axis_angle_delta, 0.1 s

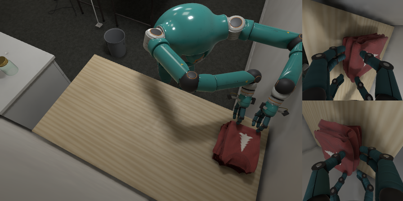R 572 106 98, 56 -19 -81, -67 47 -58, 34, tips 0 -26 146, 12 25 147, -12 25 147. L 635 183 102, 48 -33 -81, 66 -48 58, 34, tips 0 26 146, 12 -25 147, -12 -25 147. Base. Camera 772 -418 950, -43 11 -90, 23 97 1

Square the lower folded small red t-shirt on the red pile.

right position: -0.5 0.2 2.0; rotation: 0.61 0.79 0.00 1.5; gripper: 3.6; thumb: 0.0 0.0 0.0; index: 0.0 0.0 0.0; middle: 0.0 0.1 0.0
left position: -0.5 0.1 2.0; rotation: 0.61 0.79 0.00 1.5; gripper: 3.6; thumb: 0.0 0.0 0.0; index: 0.0 -0.1 0.0; middle: 0.0 0.0 0.0
base: 0.0 0.0 0.0
